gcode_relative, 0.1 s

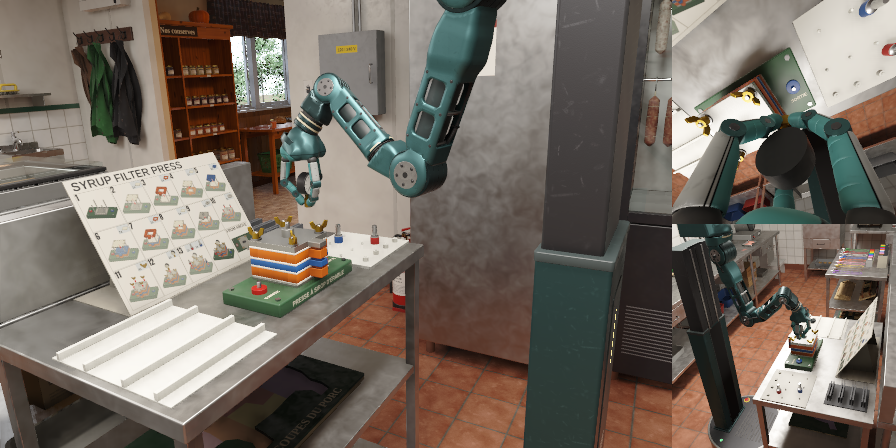R 456 -13 173, -1 -2 -100, -84 -54 1, 12, tips 0 -11 151, 13 7 151, -14 8 152. Base. Camera -231 902 435, 53 -80 -27, -84 -54 -4

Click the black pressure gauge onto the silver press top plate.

G91 G1 X-1.9 Y21.8 Z-0.7 A0.1 B-0.1 C-0.3 S22.7
